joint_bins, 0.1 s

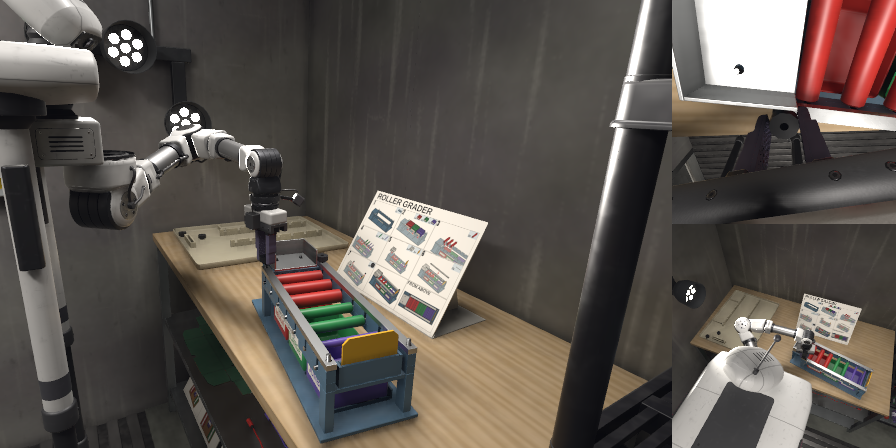R joints -51 106 81 134 73 86 -94, 560 -108 163, 1 0 -100, 19 -98 0, 29. Torso joints 638. Base. Camera 178 -1011 516, 52 81 -27, 85 -53 4

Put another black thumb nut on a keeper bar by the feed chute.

128 128 128 128 128 128 128 1 128 128 128 128
